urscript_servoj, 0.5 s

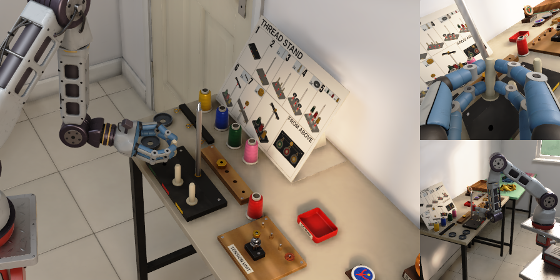R joints 45 49 138 -123 83 -65, 460 -485 125, -23 -96 -18, -90 28 -33, 9, tips 19 -12 145, 18 13 145, -18 12 145, -18 -13 145. Torso joints 420. Camera -892 -281 1363, 73 -17 -66, -20 -98 3
servoj([0.7940, 0.8524, 2.4011, -2.1433, 1.4468, -1.1296])
rq_move(237)
set_thumb([0.019, -0.012, 0.145])
set_index([0.018, 0.013, 0.145])
set_middle([-0.018, 0.012, 0.145])
set_ring([-0.018, -0.013, 0.145])
set_torso([0.420])

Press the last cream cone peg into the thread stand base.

servoj([0.6602, 1.1135, 2.2398, -2.0088, 1.6735, -1.3922])
rq_move(255)
set_thumb([0.019, 0.015, 0.129])
set_index([0.018, -0.025, 0.119])
set_middle([-0.018, -0.026, 0.120])
set_ring([-0.018, 0.025, 0.121])
